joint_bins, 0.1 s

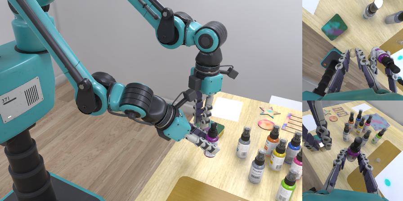R joints -12 62 147 29 47 -40, 762 70 972, 59 49 -64, 64 -77 0, 32. L joints -3 60 124 0 90 59, 711 146 984, 0 0 -100, 83 -56 0, 20. Torso joints 304. Camera 897 -516 1478, -40 74 -54, 88 47 0

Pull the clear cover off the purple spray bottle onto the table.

127 131 130 120 124 139 50 129 135 135 128 128 132 0 128
